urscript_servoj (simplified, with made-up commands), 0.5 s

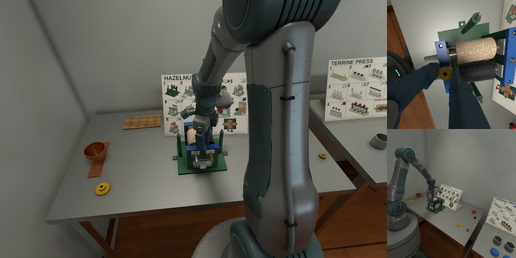R joints -9 18 123 0 39 124, 458 66 157, 0 1 -100, 90 -44 0, 27. Torso joints 192. Base. Camera -79 147 713, 74 -6 -67, -9 -100 -2
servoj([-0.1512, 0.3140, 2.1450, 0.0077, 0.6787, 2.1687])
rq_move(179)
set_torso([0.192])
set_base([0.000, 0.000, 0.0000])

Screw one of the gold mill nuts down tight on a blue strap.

servoj([-0.1454, 0.3028, 2.1674, -0.0045, 0.6745, 2.9181])
rq_move(255)
set_base([0.000, 0.000, -0.0004])
